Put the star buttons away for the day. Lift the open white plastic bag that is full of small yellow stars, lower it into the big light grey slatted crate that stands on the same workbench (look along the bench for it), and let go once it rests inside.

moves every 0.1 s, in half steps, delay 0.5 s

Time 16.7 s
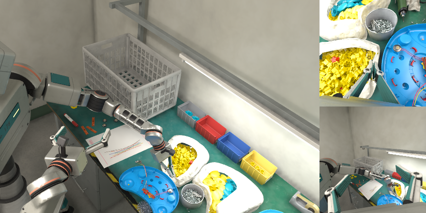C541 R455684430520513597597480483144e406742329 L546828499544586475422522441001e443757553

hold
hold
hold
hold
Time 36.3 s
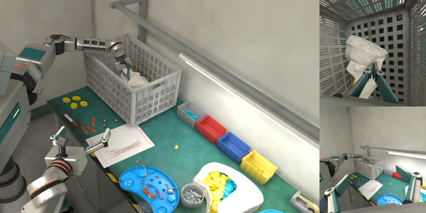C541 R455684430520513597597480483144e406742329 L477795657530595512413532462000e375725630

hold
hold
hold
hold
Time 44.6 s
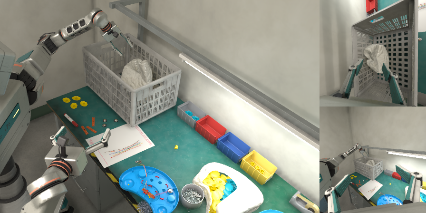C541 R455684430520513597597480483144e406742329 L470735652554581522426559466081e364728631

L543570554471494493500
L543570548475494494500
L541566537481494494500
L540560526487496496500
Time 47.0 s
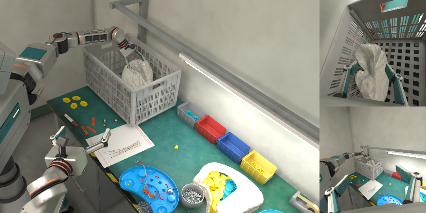C541 R455684430520513597597480483144e406742329 L493775667559581495433546442075e380722629

hold
hold
hold
L498500499
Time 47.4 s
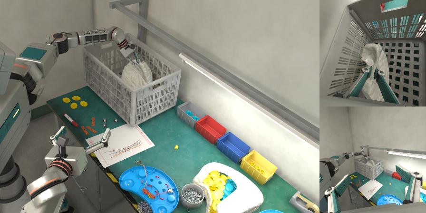C541 R455684430520513597597480483144e406742329 L493775667559581495433546442007e380722629

L493500496501500504500
L485500489499498508500
L473502481498498514500
L464504475494496517500
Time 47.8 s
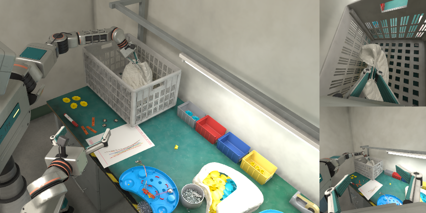C541 R455684430520513597597480483144e406742329 L493775667559581495433546442000e380722629

L457504471493496521500
L454504468493496523500
L452506465493498523500
L452510467493498523500
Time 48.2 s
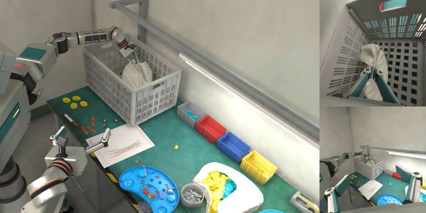C541 R455684430520513597597480483144e406742329 L492775666558582495432545442000e380722629

L452512467493498523500
L454514468493498523500
L456516467493498523500
L458520469493498523500
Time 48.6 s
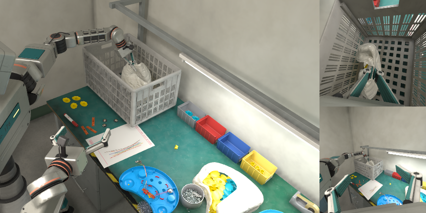C541 R455684430520513597597480483144e406742329 L485776661549587494429535439000e377723630

L458524469493498523500
L459528472491498522500
L459530470491498522500
L461532472491500522500
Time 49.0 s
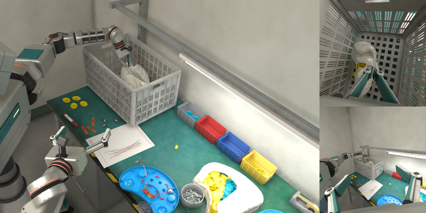C541 R455684430520513597597480483144e406742329 L479778657540591491427526437000e375724630

L466528476493500521500
L471524480494500517500
hold
hold
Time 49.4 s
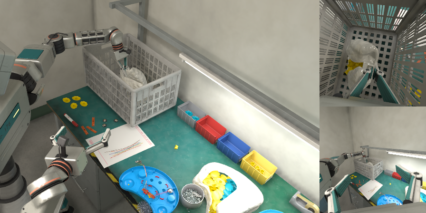C541 R455684430520513597597480483144e406742329 L472781652529595488425515436000e374724630

hold
L498502499
hold
hold
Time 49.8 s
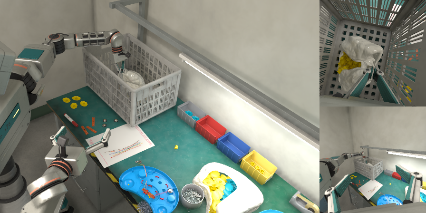C541 R455684430520513597597480483144e406742329 L466786648518597483424503435000e375724630

hold
hold
hold
hold
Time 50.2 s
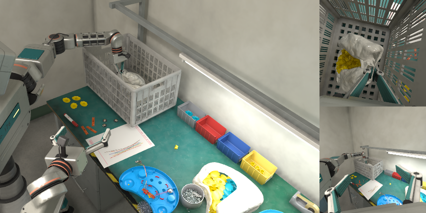C541 R455684430520513597597480483144e406742329 L465786648517597483424502435000e375724630

hold
hold
hold
hold
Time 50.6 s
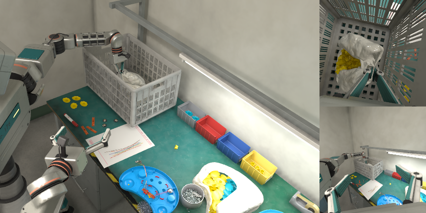C541 R455684430520513597597480483144e406742329 L465786647517597483424502435000e375724630

hold
hold
hold
hold
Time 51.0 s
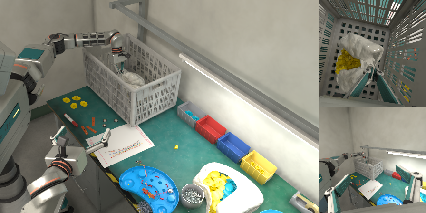C541 R455684430520513597597480483144e406742329 L465786648517597483424502435000e375724630

hold
hold
hold
hold
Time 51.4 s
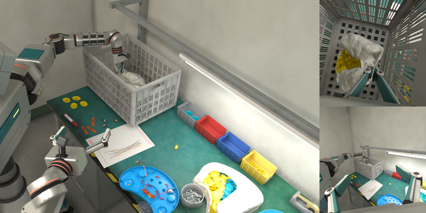C541 R455684430520513597597480483144e406742329 L465786648517597483424502435000e375724630

hold
hold
hold
hold
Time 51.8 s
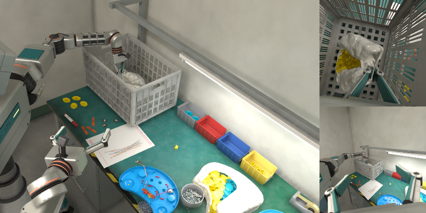C541 R455684430520513597597480483144e406742329 L465786647517597483424502435000e375724630

hold
hold
hold
hold
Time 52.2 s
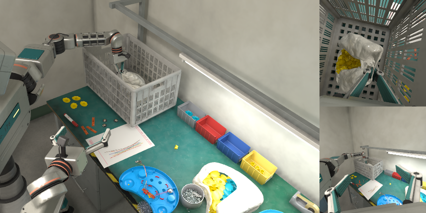C541 R455684430520513597597480483144e406742329 L465786647517597483424502435000e375724630

hold
hold
hold
hold
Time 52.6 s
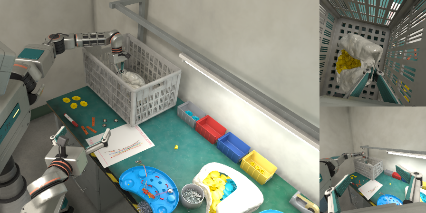C541 R455684430520513597597480483144e406742329 L465786647517597483424502435000e375724630

hold
hold
hold
hold
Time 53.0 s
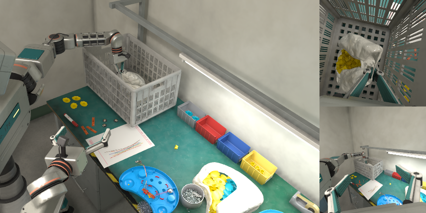C541 R455684430520513597597480483144e406742329 L465786647517597483424502435000e375724630

hold
hold
hold
hold
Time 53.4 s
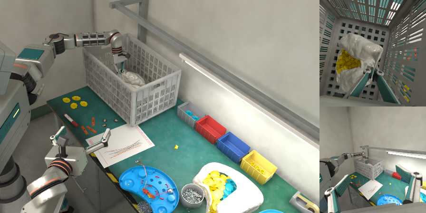C541 R455684430520513597597480483144e406742329 L465786647517597483424502435000e375724630

hold
hold
hold
hold
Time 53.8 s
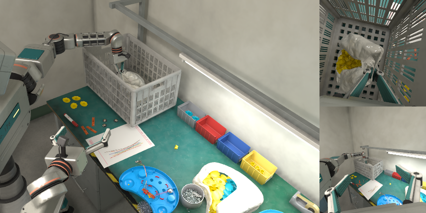C541 R455684430520513597597480483144e406742329 L465786648517597483424502435000e375724630

hold
hold
hold
hold
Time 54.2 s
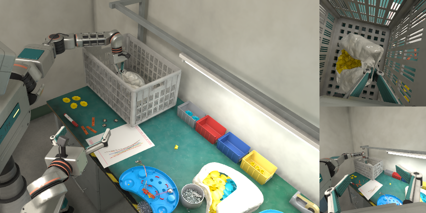C541 R455684430520513597597480483144e406742329 L465786647517597483424502435000e375724630

hold
hold
hold
hold
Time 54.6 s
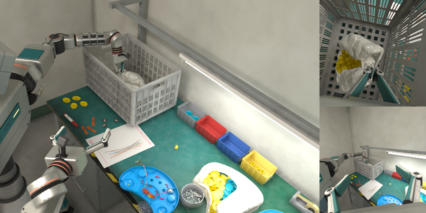C541 R455684430520513597597480483144e406742329 L465786647517597483424502435000e375724630

hold
hold
hold
hold
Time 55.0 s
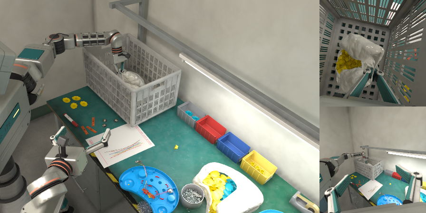C541 R455684430520513597597480483144e406742329 L465786647517597483424502435000e375724630

hold
hold
hold
hold
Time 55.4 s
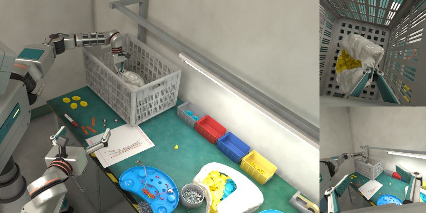C541 R455684430520513597597480483144e406742329 L465786647517597483424502435000e375724630

hold
hold
hold
hold
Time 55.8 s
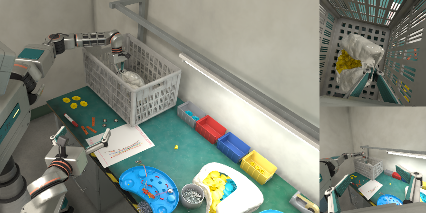C541 R455684430520513597597480483144e406742329 L465786647517597483424502435000e375724630

hold
hold
hold
hold
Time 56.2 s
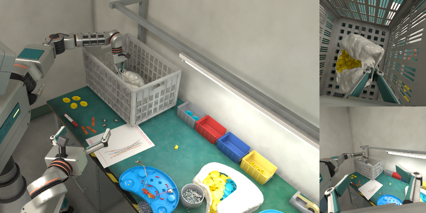C541 R455684430520513597597480483144e406742329 L465786647517597483424502435000e375724630

hold
hold
hold
hold
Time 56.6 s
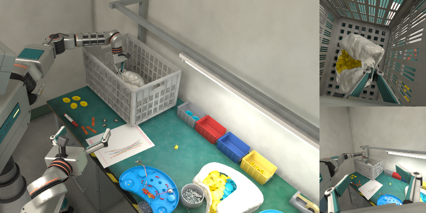C541 R455684430520513597597480483144e406742329 L465786647517597483424502435000e375724630

hold
hold
hold
L500500500500500500539
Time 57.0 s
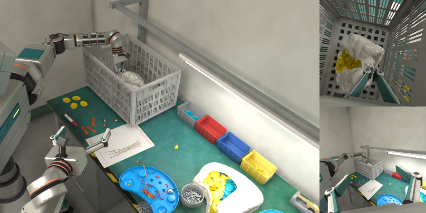C541 R455684430520513597597480483144e406742329 L465786647517597483424502435000e375724630

hold
hold
hold
hold
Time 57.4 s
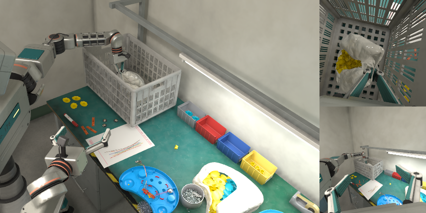C541 R455684430520513597597480483144e406742329 L465786647517597483424502435000e375724630

hold
L500494500
L501482498501498498500
L503460499501498496500
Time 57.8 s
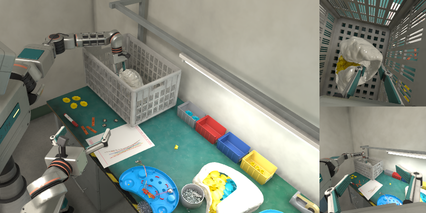C541 R455684430520513597597480483144e406742329 L465786647517597483424502435040e375724630

L505434497501498492500
L507410498502498488500
L509392497502498486500
L509384497505496485500
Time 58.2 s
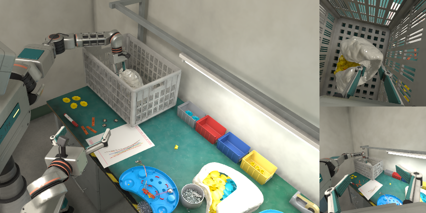C541 R455684430520513597597480483144e406742329 L465786647517597483424502435040e375724630

L511380493505496485500
L515382486503494484500
L524386472503492484500
L538398454503490484500
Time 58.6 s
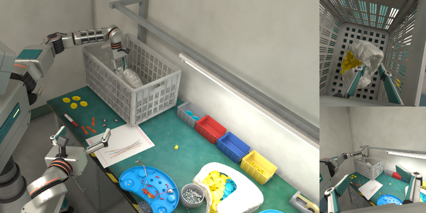C541 R455684430520513597597480483144e406742329 L466776647522596484425506434040e373724630

L555416428503486484500
L572438404501482484500
L582464386501480485500
L587482377498478487503
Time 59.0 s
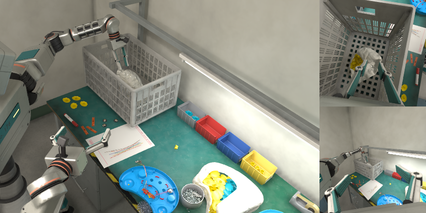C541 R455684430520513597597480483144e406742329 L468760646529595486427513433040e372723631

L588492373498478487500
L589498371498478487500e547470484
L589504371498478487500
L588510373498478487500
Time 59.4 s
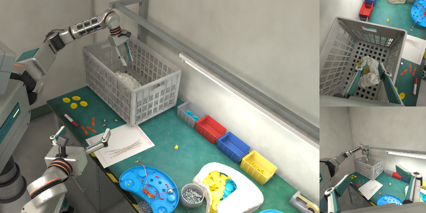C541 R455684430520513597597480483144e406742329 L476745635539592491434520427040e374721630

L587520375496478488500
L587534375496478488500
L586548379496478488500
L583560382494478487503
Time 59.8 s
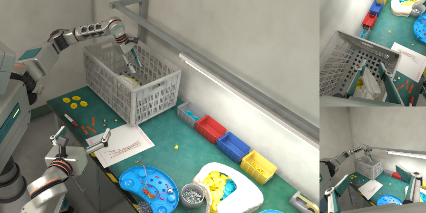C541 R455684430520513597597480483144e406742329 L490744616545589495445524420043e381717628

L579572387493478489500
L575584394493478489500
L573594400490478491500
L569604407490480491500e577518452
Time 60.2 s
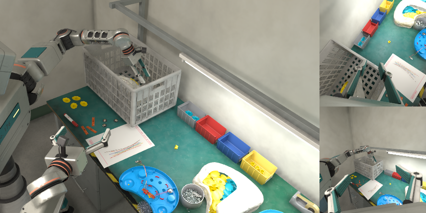C541 R455684430520513597597480483144e406742329 L503747596551586500456526414043e391712625

L564612414490480492500
L560620421490480492500
L557624424490480492500
L555628428490482492500
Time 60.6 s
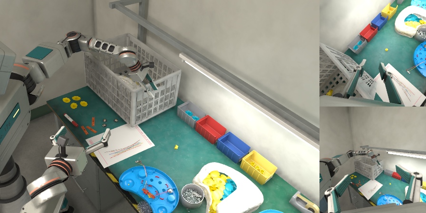C541 R455684430520513597597480483144e406742329 L515758579555584504468525408046e404712618

L555628428490482492500
L556630432491482495500
L558632439491484495500
L558630452493486496500
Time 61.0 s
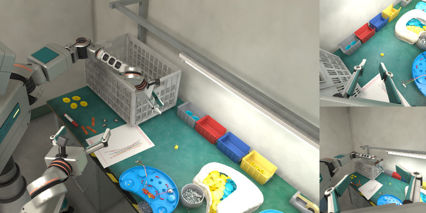C541 R455684430520513597597480483144e406742329 L525774566557582506480521404046e416715610

L556622470
L551606485
L543584497
L530560504e515532467
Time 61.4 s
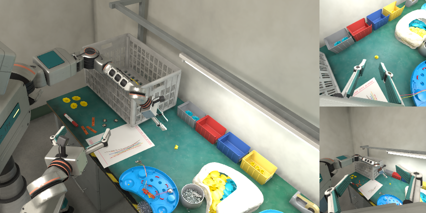C541 R455684430520513597596480483144e406742329 L533794554559581507490516402046e427724601

L519534506
hold
L503506503
hold
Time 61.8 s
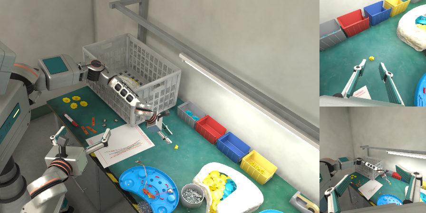C541 R455684430520513597597480483144e406742329 L542812549559580508495513401046e435734590

hold
hold
L507510504500498500500
L515520507
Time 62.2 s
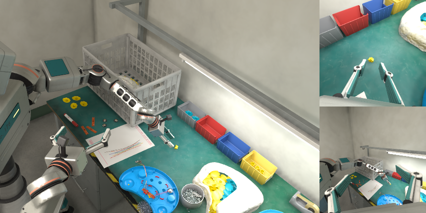C541 R455684430520513597597480483144e406742329 L545818549559580508495513401046e437738585

L526534511
L532544511
L532544511
L530540510
L527534507
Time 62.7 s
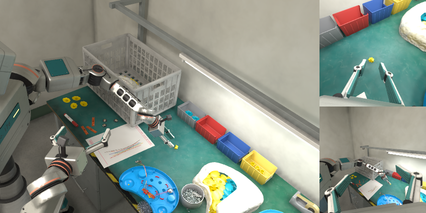C541 R455684430520513597597480483144e406742329 L545818549560580508495514401046e437739585

L523532506
L522530505
L518530504
L514520502
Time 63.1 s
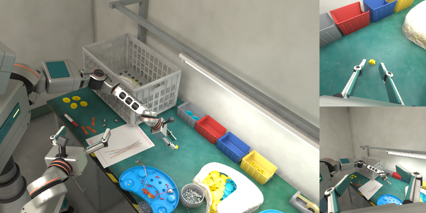C541 R455684430520513597597480483144e406742329 L548823551559580508495513401046e439743580

hold
L506512502501498498500
L505512504501498498464
hold
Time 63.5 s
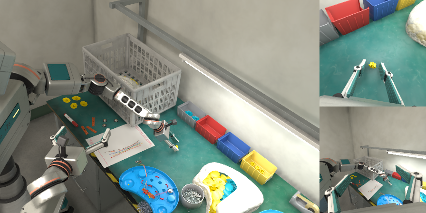C541 R455684430520513597597480483144e406742329 L553829552559580508495514401046e440747574

hold
L502512507
hold
hold
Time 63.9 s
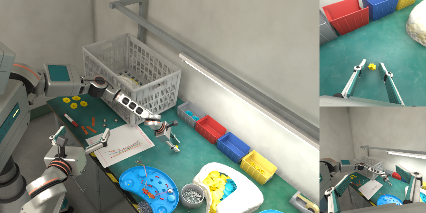C541 R455684430520513597596480483144e406742329 L554830551560580507495513401045e441748572

hold
hold
hold
hold
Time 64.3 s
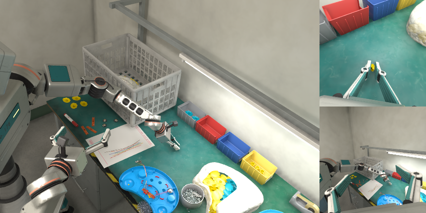C541 R455684430520513597597480483144e406742329 L555831551560580508496513401012e441749572

hold
hold
hold
hold
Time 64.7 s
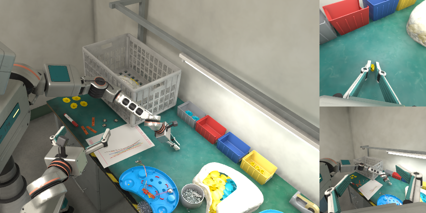C541 R455684430520513597597480483144e406742329 L555831551560579508496513401012e441749572

hold
hold
hold
hold
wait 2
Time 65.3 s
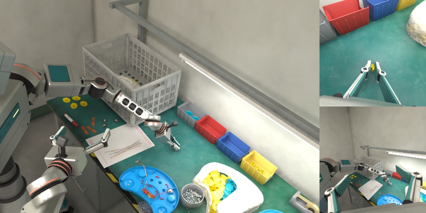C541 R455684430520513597597480483144e406742329 L555831551560579508496513401012e441749572

hold
hold
hold
hold
